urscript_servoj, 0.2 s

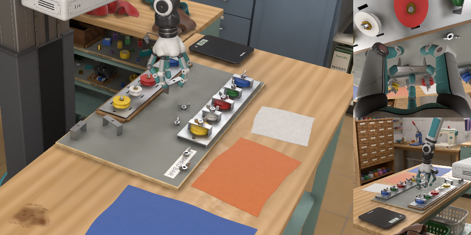R joints -5 31 128 -10 12 -13, 497 31 84, 16 -2 -99, 87 48 13, 69, tips 0 -42 147, 40 -13 147, 26 35 147, -25 34 146, -42 -14 147. Torso joints 806. Camera 1429 -1388 997, -45 72 -53, 82 57 7
servoj([-0.0910, 0.5379, 2.2327, -0.1787, 0.2162, -0.2310])
rq_move(143)
set_thumb([0.000, -0.042, 0.147])
set_index([0.040, -0.013, 0.147])
set_middle([0.026, 0.035, 0.147])
set_ring([-0.025, 0.034, 0.146])
set_little([-0.042, -0.014, 0.147])
set_torso([0.806])

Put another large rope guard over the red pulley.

servoj([-0.1301, 0.4891, 2.2801, -0.3067, 0.2464, 0.1828])
rq_move(149)
set_middle([0.021, 0.031, 0.145])
set_little([-0.036, -0.011, 0.145])
